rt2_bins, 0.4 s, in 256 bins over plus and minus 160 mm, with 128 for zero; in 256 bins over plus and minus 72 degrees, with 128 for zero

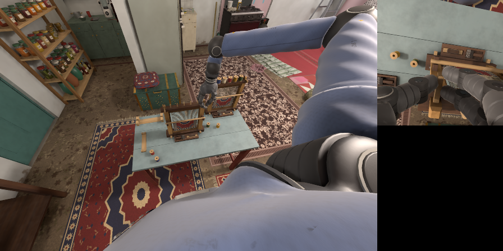R 658 -390 382, 0 7 -100, 11 99 7, 3, tips 0 -14 176, 15 12 178, -15 11 178. Base. Head -23 53. Camera 124 -38 995, 54 -23 -81, -40 -92 0

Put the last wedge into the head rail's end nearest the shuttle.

0 134 126 128 128 128 128 255 128 128 128 128 128 128 128 128 128 128 128 128 128 128
